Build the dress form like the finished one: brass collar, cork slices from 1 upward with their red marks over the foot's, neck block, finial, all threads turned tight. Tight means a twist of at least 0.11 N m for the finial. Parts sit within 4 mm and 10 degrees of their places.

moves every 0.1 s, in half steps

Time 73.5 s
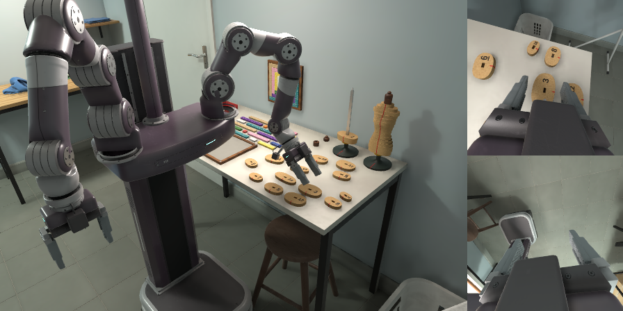C529 R411630386500600500425500434094e410518429 L560674508547574452429499430068e539562537

L495500494
L498500497500502500500
hold
hold
hold
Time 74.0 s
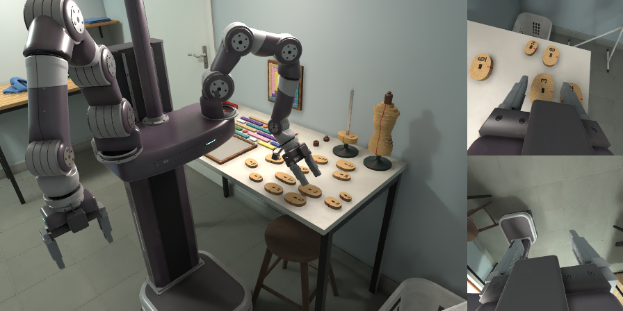C529 R411630386500600500425500434094e410518429 L560674507546574451428500431068e539562536

hold
hold
L500500503
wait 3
L500514500
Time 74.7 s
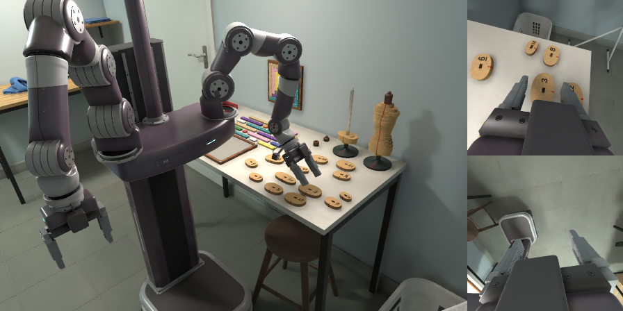C529 R412630386500600500425500434094e410518429 L560674508546574451428500431068e539562537

L500530500500502500500
L500536500
L500534500
L498530501
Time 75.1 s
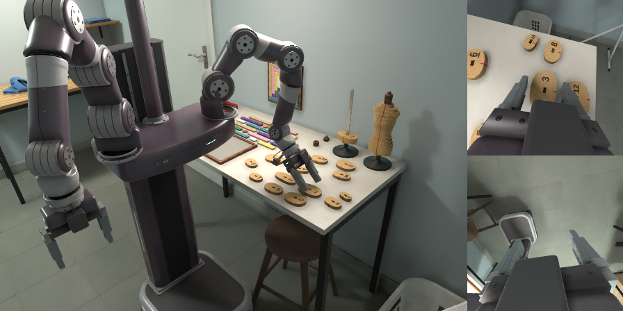C529 R412630386500600500425500434094e410518429 L560682507546574451427500432068e541569537

L498524501
L498514501
L498506501
L498502501
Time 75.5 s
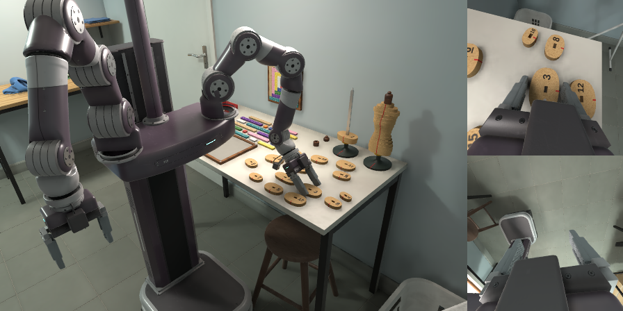C529 R412630386500600500425500434094e410518429 L560685507546574451427500432068e541573537

hold
hold
L500498500500500500480
hold
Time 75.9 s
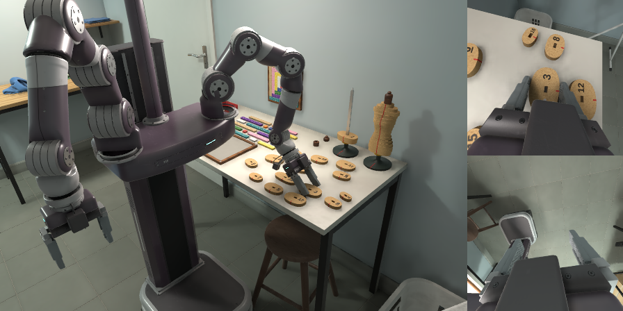C529 R412630386500600500425500434094e410518429 L560686507546574451427500432058e541574537

hold
hold
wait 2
L498476501
L500448503
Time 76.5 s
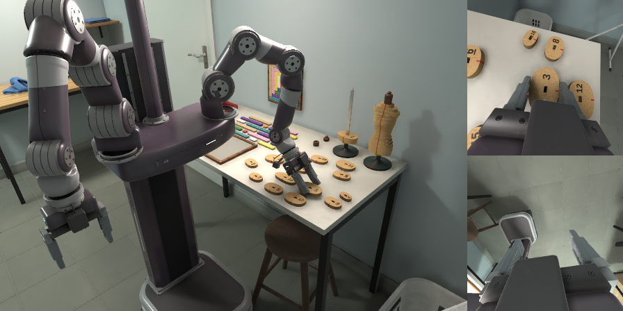C529 R412630386500600500425500434094e410518429 L560682508546574451427500431058e541572537

L507416509496496498500
L518394519488492497500
L537386537481488495500
L554390555474486493500
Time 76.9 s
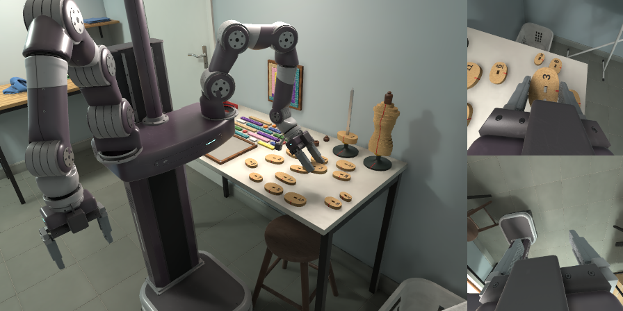C529 R411630386500600500425500434094e410518429 L566661513551568448432495427058e536554542

L562394566473488491500
L564398571476492489500
L566400573482500486500
L564402574487504487500
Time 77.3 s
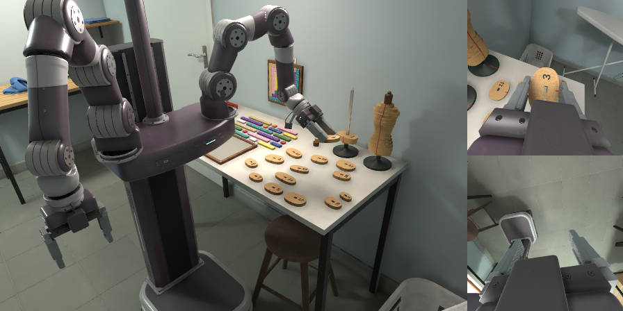C529 R412630386500600500425500434094e410518429 L578642526558556441435489425058e530542554

L564406577493510488500
L563406580497514487500
L560410582503516490500
L559414584508516494500
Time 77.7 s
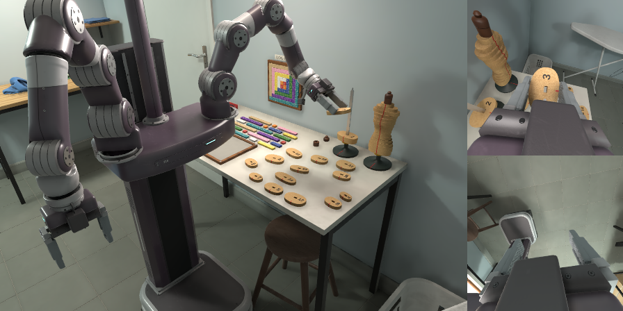C529 R412630386500600500425500434094e410518429 L592620545555551434426494433058e526535560

L559422584513516497500
L557430582517514502500
L555442582519512505500
L551456577521510507500
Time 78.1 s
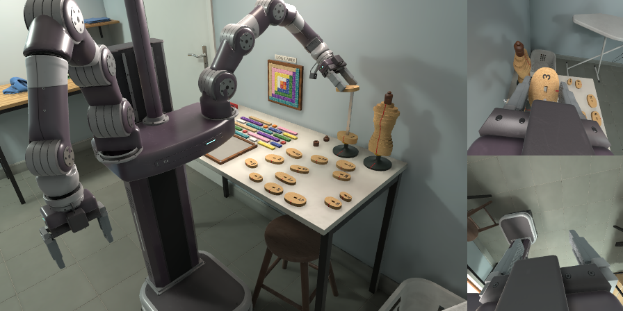C529 R412630386500600500425500434094e410518429 L604607564546561435419499441058e528535565

L550466573520504509500
L549474571522500511500
L535484554517500509500
L522492531511498507500
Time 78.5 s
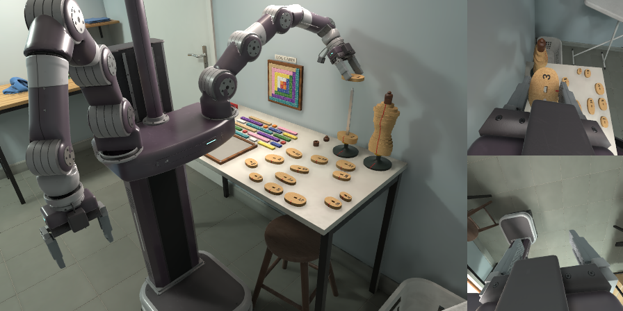C529 R412630386500600500425500434094e410518429 L612603577540573444418500442058e535543569

L511496514
L505496506503498500500
L501498504
L500498503501500502500
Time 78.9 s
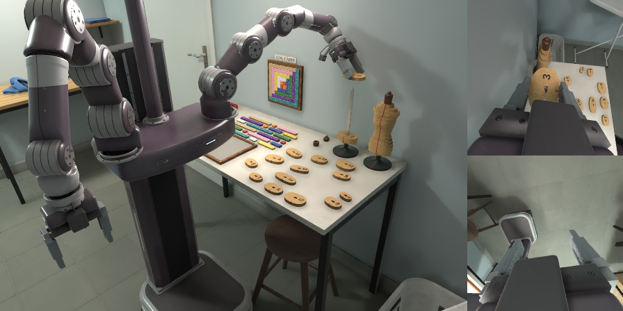C529 R412630386500600500425500434094e410518429 L613603579539574446419500441058e536546570

hold
hold
hold
L499496498
hold
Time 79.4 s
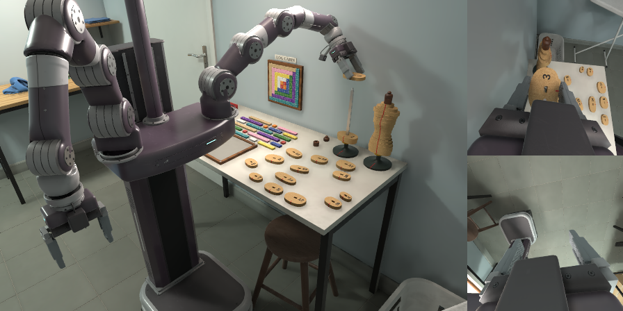C529 R412630386500600500425500434094e410518429 L614603579539574446419500441058e537546570

L497500500
L497508500
L498512501
L500512500
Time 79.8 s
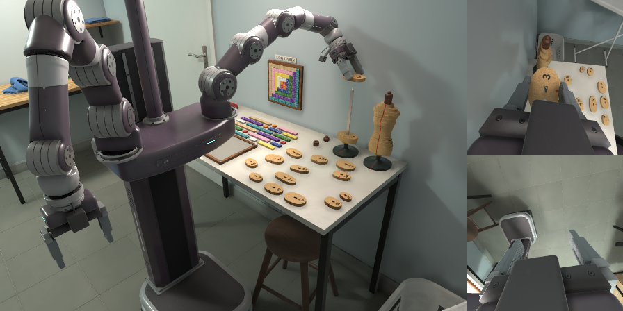C529 R412630386500600500425500434094e410518429 L614604579539574446419500442058e537547571

L499512498
L497512500
L497512500
L497512500
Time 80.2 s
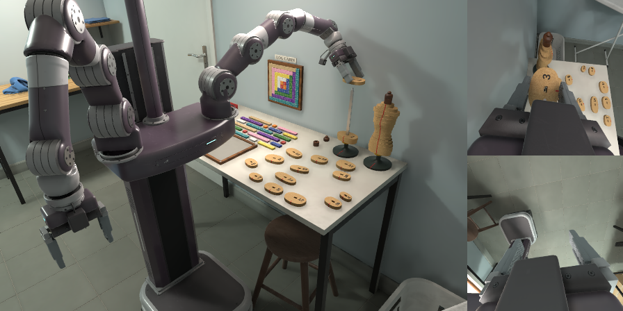C529 R412630386500600500425500434094e410518429 L614607579539574446419500442058e537548571

L497512500
L497512500
L499512498
L499512498
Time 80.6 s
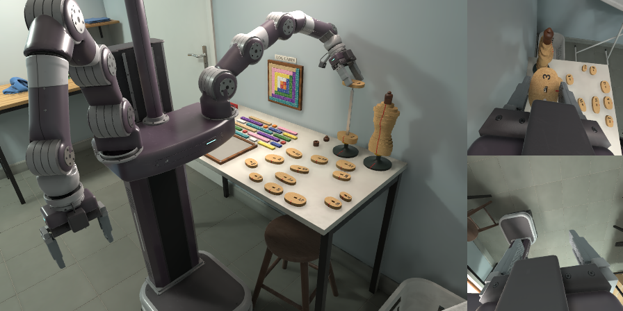C529 R412630386500600500425500434094e410518429 L614610579539574446419500442058e538549571

L497512500
L497512500
L497512500
L497514500
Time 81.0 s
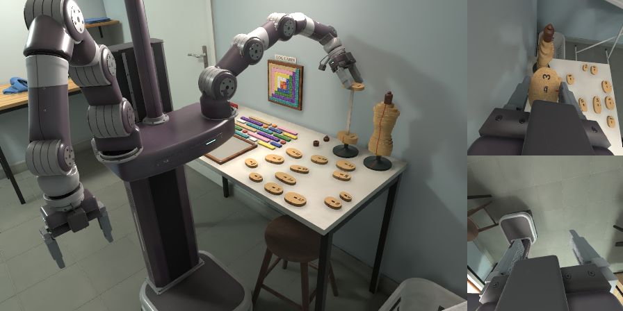C529 R411630386500600500425500434094e410518429 L614613579539574446419500442058e538550572

L500512500
L500508500
L499504498
hold
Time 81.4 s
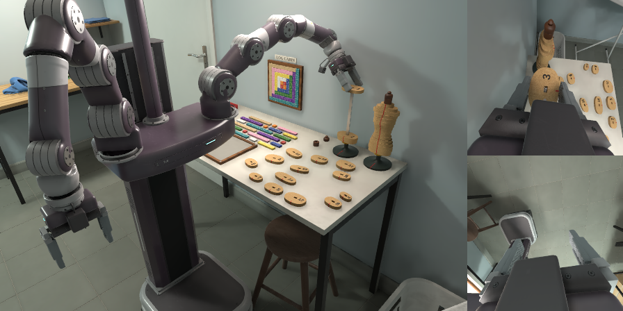C529 R412630386500600500425500434094e410518429 L614616579539574445419499442058e538551572

hold
L498498501
hold
L498510501
L498530501
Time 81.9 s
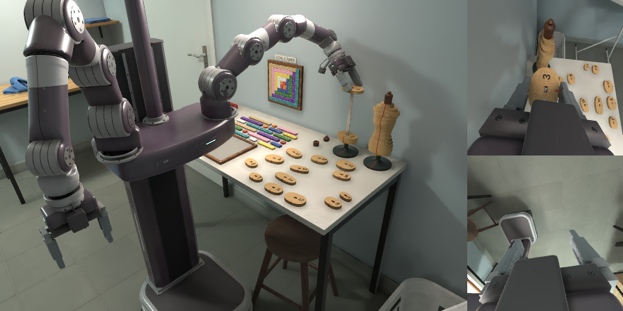C529 R412630386500600500425500434094e410518429 L614617579539574445419500442058e538552572

L498556501
L498582501
L500598500
L498604501
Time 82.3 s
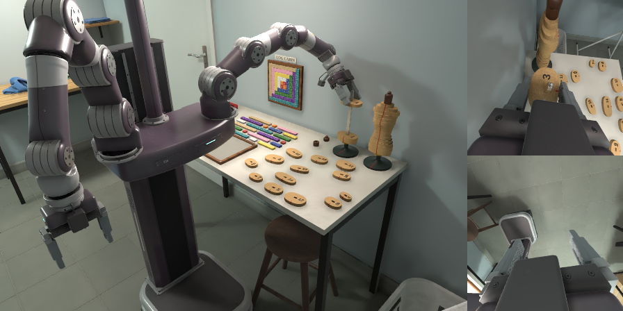C529 R412630386500600500425500434094e410518429 L614633579538574445419499442058e541560574

L498602501502498499500
L500602500
L500594500
L500578500
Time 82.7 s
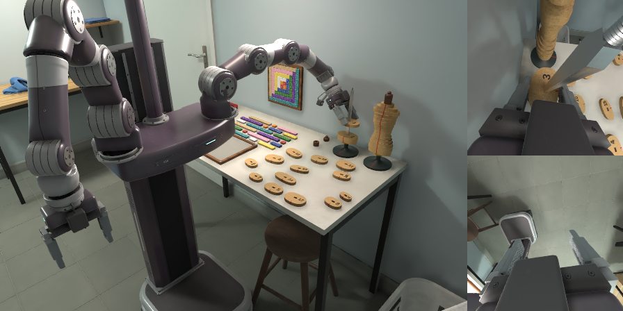C529 R412630386500600500425500434094e410518429 L613652579539574445419499442058e544575576

L498558501
L498538501
L500522500
L500512500
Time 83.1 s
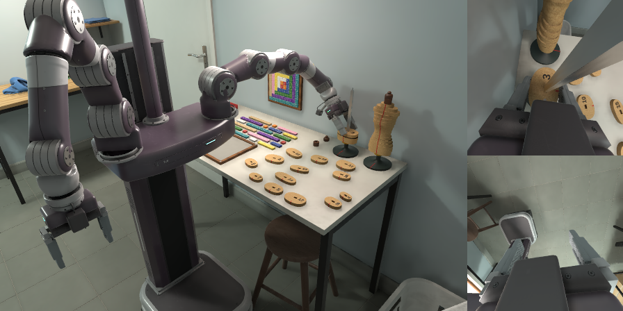C529 R412630386500600500425500434094e410518429 L613664579539574446419500441058e544583576

L500506500
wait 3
L500498500
hold
hold
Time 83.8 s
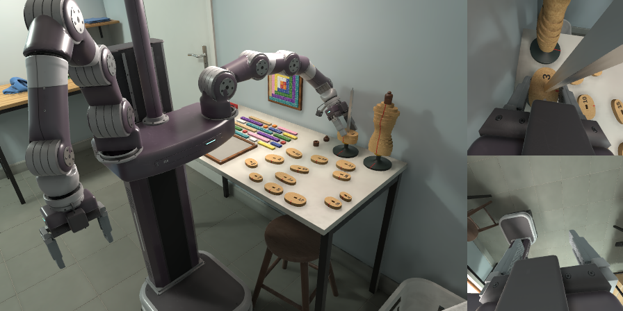C529 R412630386500600500425500434094e410518429 L613665579539574446419500441058e544584576

hold
L500498500500500500510
L500498500500500500509
hold
hold
